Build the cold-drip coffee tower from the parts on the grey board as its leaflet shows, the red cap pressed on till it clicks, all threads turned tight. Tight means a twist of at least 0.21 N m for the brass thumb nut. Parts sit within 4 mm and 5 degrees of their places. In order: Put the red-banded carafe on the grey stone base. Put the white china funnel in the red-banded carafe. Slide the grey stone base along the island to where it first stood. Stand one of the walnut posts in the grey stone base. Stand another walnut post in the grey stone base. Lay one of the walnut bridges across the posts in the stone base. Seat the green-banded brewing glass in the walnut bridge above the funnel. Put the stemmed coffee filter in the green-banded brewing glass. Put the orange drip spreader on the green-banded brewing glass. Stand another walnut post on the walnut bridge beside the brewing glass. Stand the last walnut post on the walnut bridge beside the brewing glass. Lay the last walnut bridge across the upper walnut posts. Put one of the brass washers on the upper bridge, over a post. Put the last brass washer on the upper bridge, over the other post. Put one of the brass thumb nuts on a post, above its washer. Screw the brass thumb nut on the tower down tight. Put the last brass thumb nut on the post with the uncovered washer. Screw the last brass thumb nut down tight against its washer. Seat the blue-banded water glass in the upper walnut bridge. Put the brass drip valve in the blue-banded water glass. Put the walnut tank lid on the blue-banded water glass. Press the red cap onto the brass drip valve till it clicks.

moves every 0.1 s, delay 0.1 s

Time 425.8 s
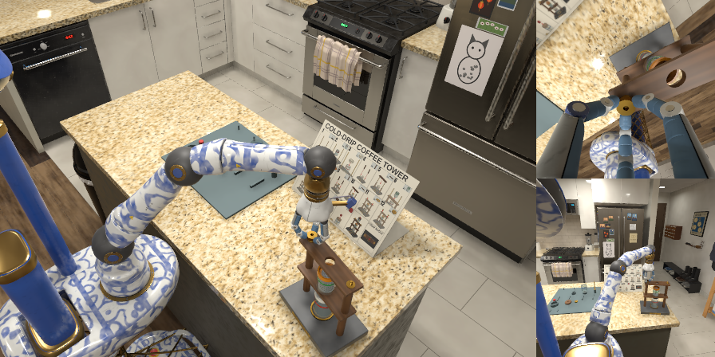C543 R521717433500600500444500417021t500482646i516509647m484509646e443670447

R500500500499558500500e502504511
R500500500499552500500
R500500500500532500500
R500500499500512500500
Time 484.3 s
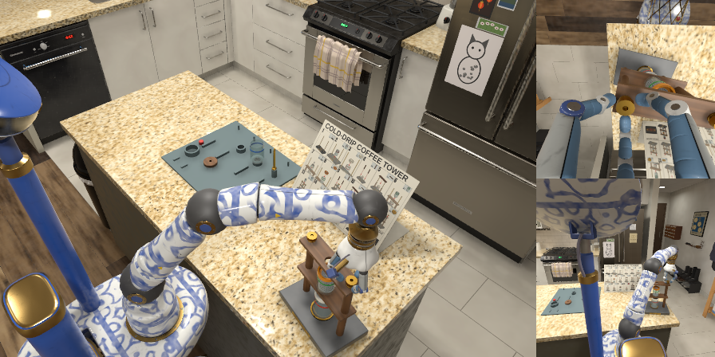C543 R542717397500600500469500595033t500475647i521512647m478512647e462663403

R501499499500443500500t500506500i496498500m505498500
R500500499501446500500m505497500
R499500500500465499500t500506500i496497500m505497500
R499500500500491499500t500501500i496497500m503498500
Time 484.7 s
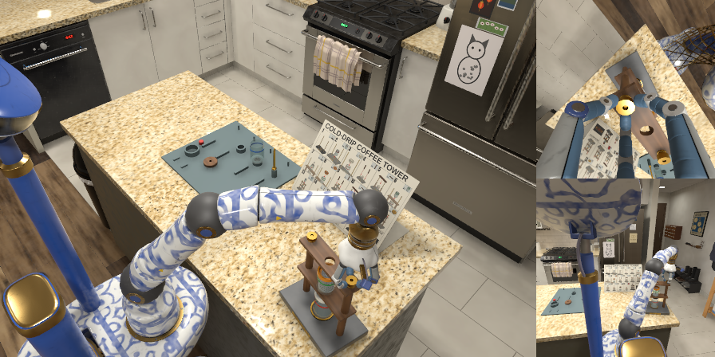C543 R542717397499600500411499545025t500480647i518511647m482510647e462663401

R500500500500522500500t500502499i499499500m502499499
R500500500500545501500t500507497i494497497m508496496
R500500500500556500500t500512495i489495494m513492493
R500500500500558500500t500515493i485492491m516489490
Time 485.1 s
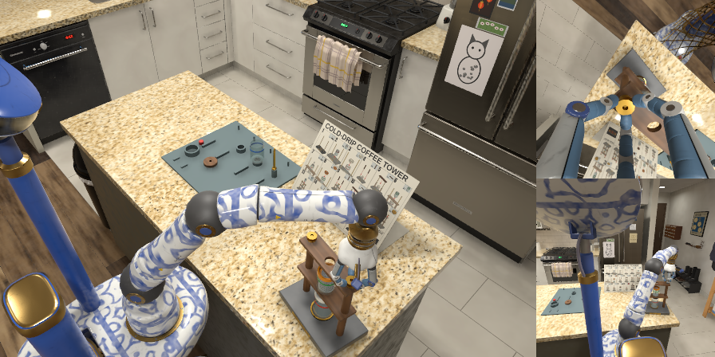C543 R542717397499600500434500575023t500480647i517509647m484510647e462663402

R499500500500558500500m515489491
R499500500500558501500i486492493
R499499500500558501500t500513494i487492493m514489492
R499499500500558501500
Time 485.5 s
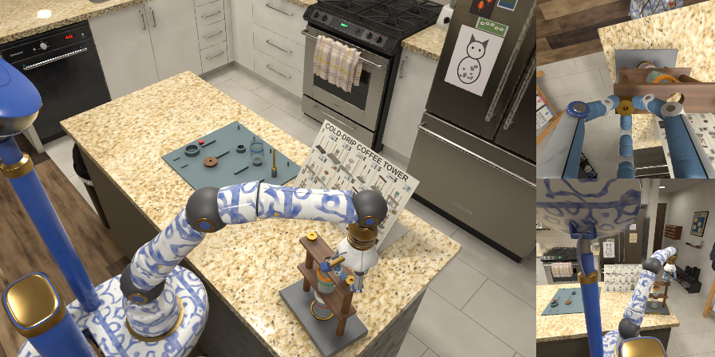C543 R542717397500600500512500599021t500482647i516510646m484510647e462663405

R499499500499558500500
R499500500499557500500
R499500500500558500500
R499499500500558500500
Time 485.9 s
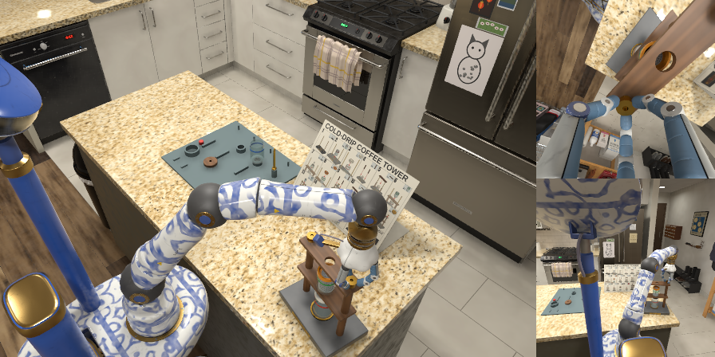C543 R542717397500600499582500558021t500482647i516510646m484510647e462663408

R499499500500558501500m514488491
R499500500500558501500
R499500500500558500500
R499499500500558500500
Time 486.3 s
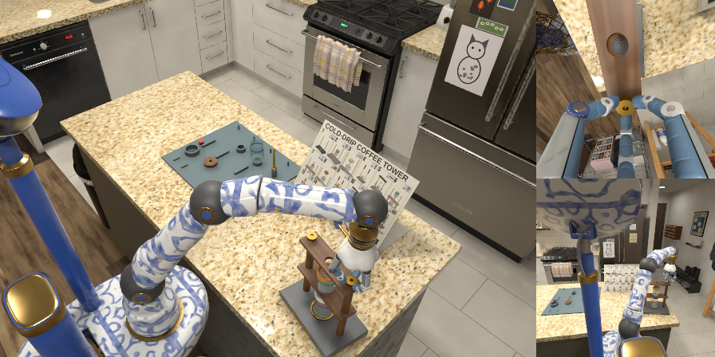C543 R542717397499600500597501478021t500482647i516510646m484510646e463664410

R499499500500558500500
R499500500500558500500m513487492
R499500500499558500500
R500499500500558500500
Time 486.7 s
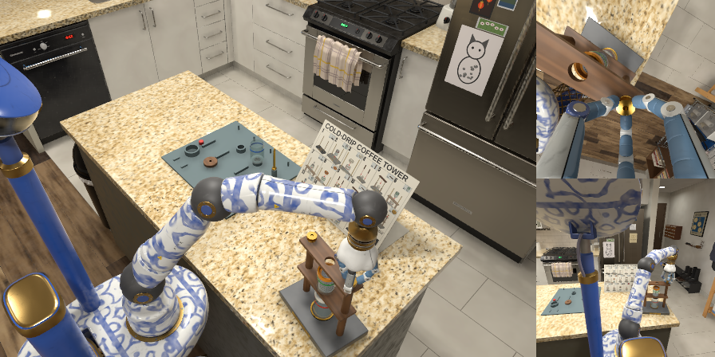C543 R542717397500600500548500412021t500482647i516510646m485510646e463664414

R500499500500558500500
R499500500500558500500
R500500500499558500500
R500500500499558500500
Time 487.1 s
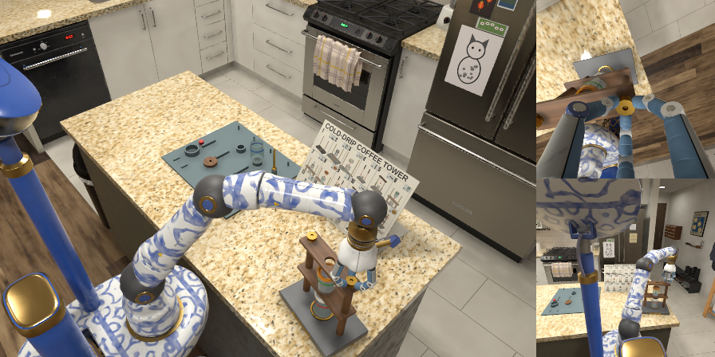C543 R542717397500600500467500406021t500481647i516510646m484509646e464665417

R500500500500557500500
R500500500500558500500
R500500500500558501500
R500500500500554501500
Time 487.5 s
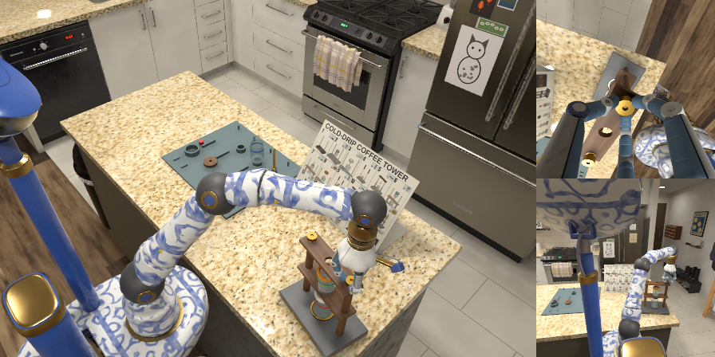C543 R542717397500600500412500452021t500481647i516510646m484509647e465667420

R500499500500534500500
R500500500499513500500
hold
R500499499500500500500
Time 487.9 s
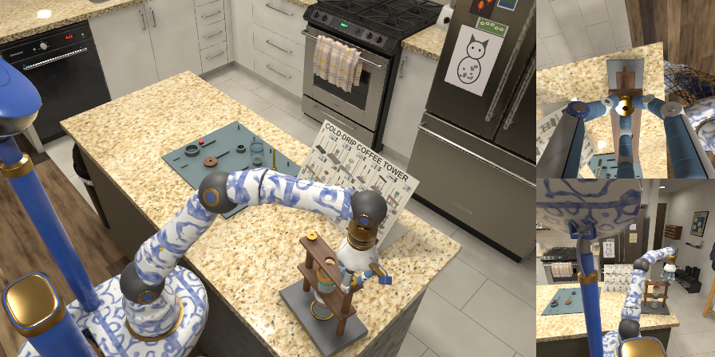C543 R542718397500600500400500502021t500481647i515510646m484509647e466668422

Rt500510496i491493495m510490494
Rt500503499i497498499m504496499
Rt500499500i501500500m500501500
Rt500499500i501501500m499501500
R500500500t500498499i502501499m499501499
Rt500498499i502501499m498501499
Rt500495499i504502500m496502499
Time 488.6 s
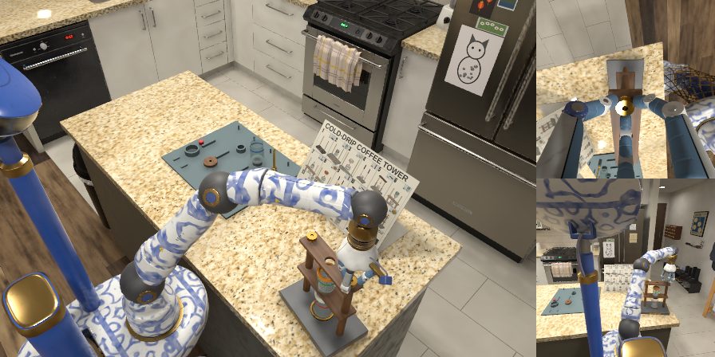C543 R542717397500600500400500502026t500479647i517511646m482511647e466668422

Rt500496500
Rt500498500i503501501m498501500
hold
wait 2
R500500500500496500500
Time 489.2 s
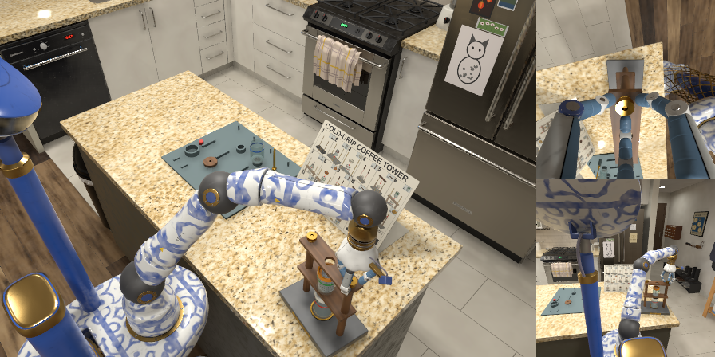C543 R542717397500600500400500501033t500475646i521513646m478512646e466668422

R500500500500477500500
R500500500500456500500
R500499500500445500500
R500499500500442500500
